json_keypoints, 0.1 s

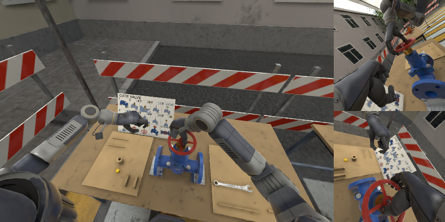R 444 17 1043, -9 -3 -100, 75 65 -9, 62, tips 14 6 125, 20 86 125, 4 82 125, -13 81 122, -27 83 109. L 479 202 1022, 17 -42 -89, -33 83 -45, 13, tips 18 -27 107, 17 -67 107, 6 -43 74, -10 -40 66, -22 -39 59. Base. Camera 115 15 1539, 70 12 -70, 17 -99 0
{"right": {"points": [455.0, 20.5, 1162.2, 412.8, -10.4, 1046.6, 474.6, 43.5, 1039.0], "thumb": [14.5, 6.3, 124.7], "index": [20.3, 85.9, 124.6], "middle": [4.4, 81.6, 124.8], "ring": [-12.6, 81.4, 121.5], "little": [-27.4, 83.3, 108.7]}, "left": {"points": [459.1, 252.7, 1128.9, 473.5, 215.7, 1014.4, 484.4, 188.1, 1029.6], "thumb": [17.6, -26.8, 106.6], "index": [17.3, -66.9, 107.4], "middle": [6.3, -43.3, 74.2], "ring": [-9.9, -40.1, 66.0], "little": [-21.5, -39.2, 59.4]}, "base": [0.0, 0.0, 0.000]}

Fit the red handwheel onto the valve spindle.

{"right": {"points": [456.3, 18.4, 1163.6, 418.1, -5.4, 1047.4, 471.4, 35.6, 1041.1], "thumb": [17.3, 35.3, 121.7], "index": [19.6, 65.7, 122.9], "middle": [4.5, 80.5, 124.6], "ring": [-12.4, 79.2, 121.6]}, "left": {"points": [458.9, 252.7, 1129.0, 473.4, 215.9, 1014.5, 484.3, 188.2, 1029.6], "thumb": [17.6, -26.6, 106.7], "index": [17.1, -66.7, 107.3], "middle": [6.2, -43.3, 74.3], "ring": [-9.9, -40.2, 65.5], "little": [-21.5, -38.7, 59.0]}, "base": [0.0, -0.2, 0.000]}
